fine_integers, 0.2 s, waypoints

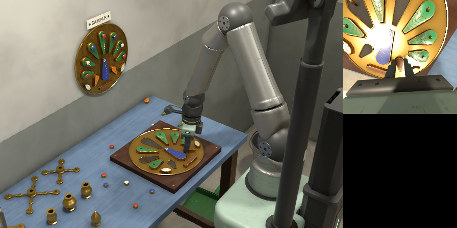R 413 -72 44, 8 3 -100, 44 -90 1, 21. Camera -382 1093 1124, 50 -67 -55, -80 -60 0
41335,-7237,4413,-30455,-7123,-1391,2100

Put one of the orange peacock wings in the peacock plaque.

41327,-7233,4292,-30414,-7112,-1515,3100
